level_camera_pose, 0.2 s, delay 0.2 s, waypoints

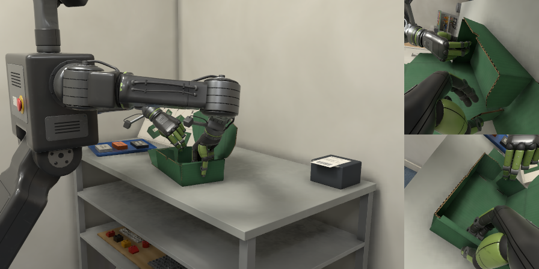R -1 403 1340, 2 99 -15, -45 14 88, 3, tips 17 35 124, 23 54 123, 5 53 122, -10 43 55, -22 42 51. L -85 366 1546, 53 81 25, -47 3 88, 24, tips 15 -27 124, 23 -66 125, 6 -67 125, -10 -40 66, -21 -39 59. Base. Camera 442, 0 20 98, 100 0 0
R500601585502599485455514588003t500500500i500500500m500500500r500500500l500500500 L479591636553581525453503588024t500500500i500500500m500500500r500500500l500500500 B500500500

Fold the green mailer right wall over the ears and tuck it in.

R500604584501599485454513588000t502533484i498490495m500490496r500500501l501500500 L475584638536593507454511588030t500503500i500497500m500497500
